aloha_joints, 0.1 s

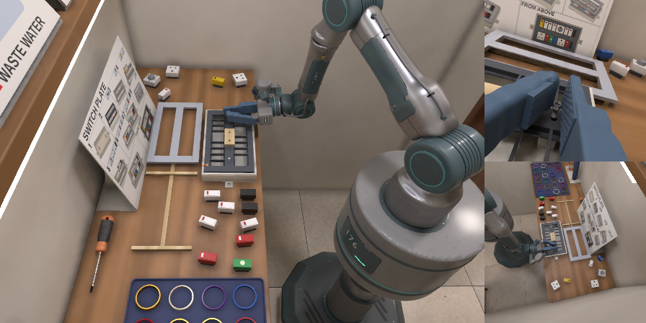R joints 83 58 114 119 76 7, 312 -552 922, 90 -39 -18, -40 -92 0, 8. Torso joints 226. Base. Camera 666 271 1731, -29 -58 -76, -91 42 4
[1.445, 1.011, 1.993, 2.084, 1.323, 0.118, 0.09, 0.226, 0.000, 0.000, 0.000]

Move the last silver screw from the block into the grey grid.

[1.446, 1.021, 1.987, 2.083, 1.325, 0.115, 0.09, 0.226, 0.000, 0.000, 0.000]
